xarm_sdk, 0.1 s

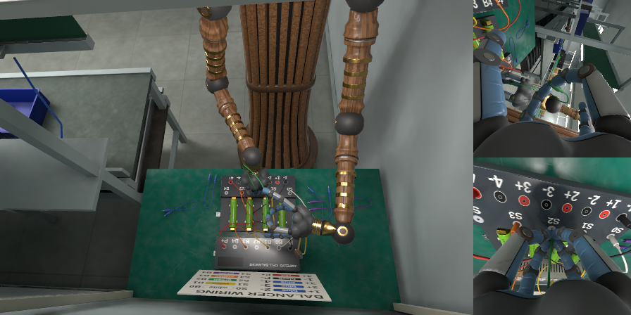R 521 -119 73, 22 4 -97, 55 82 16, 6, tips 0 -12 178, 11 0 178, 0 13 178, -14 0 178. L 692 -69 324, -26 -94 -22, 77 -34 54, 4, tips 0 11 162, 116 0 177, 1 -12 162, -116 0 177. Base. Camera 934 -63 1466, -39 -11 -92, -4 99 -10
right.set_servo_cartesian([520.6, -118.7, 73.3, 170.4, 9.1, 144.5])
right.set_gripper_position(26)
right.move_thumb(0.0, -12.2, 177.7)
right.move_index(11.4, 0.0, 178.3)
right.move_middle(-0.1, 13.4, 177.7)
right.move_ring(-14.3, -0.1, 177.9)
left.set_servo_cartesian([692.3, -69.4, 324.5, 111.9, 54.7, 2.8])
left.set_gripper_position(19)
left.move_thumb(0.0, 11.5, 162.1)
left.move_index(115.6, -0.3, 177.1)
left.move_middle(1.0, -12.4, 161.6)
left.move_ring(-115.8, 0.1, 177.1)
base.move(0.0, 0.0, 0.0)

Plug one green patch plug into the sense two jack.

right.set_servo_cartesian([520.6, -118.7, 70.9, 170.4, 9.1, 144.5])
right.set_gripper_position(0)
right.move_thumb(0.0, 4.4, 167.2)
right.move_index(-14.6, -1.9, 160.3)
right.move_middle(-2.0, -10.1, 162.2)
right.move_ring(10.7, 1.3, 161.8)
left.set_servo_cartesian([692.7, -69.5, 324.4, 111.9, 54.7, 2.8])
left.set_gripper_position(0)
left.move_thumb(0.0, -0.5, 152.1)
left.move_index(116.2, -0.3, 176.5)
left.move_middle(-2.1, 5.6, 147.6)
left.move_ring(-116.8, 0.1, 176.2)
